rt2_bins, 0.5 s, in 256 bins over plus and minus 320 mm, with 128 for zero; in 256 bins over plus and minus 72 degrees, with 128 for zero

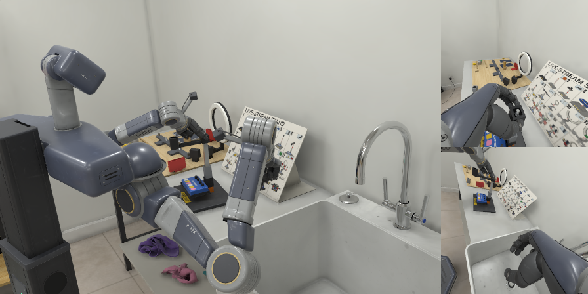R 346 -331 292, -8 16 -98, 91 42 0, 35, tips 15 22 125, 23 71 125, 7 72 125, -10 41 66, -22 39 59. L 641 171 255, 61 -28 -75, -42 -91 0, 25, tips 15 -27 124, 24 -67 125, 6 -67 125, -10 -43 56, -22 -42 51. Base. Camera -461 -1040 828, 65 67 -36, 69 -72 -8

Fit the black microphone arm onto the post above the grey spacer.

0 128 128 128 128 128 128 160 128 128 128 128 128 128 128 128 128 128 128 128 128 128 128 128 128 111 128 128 128 227 128 128 128 128 128 128 128 128 128 128 128 128 128 128 128 128 128 128
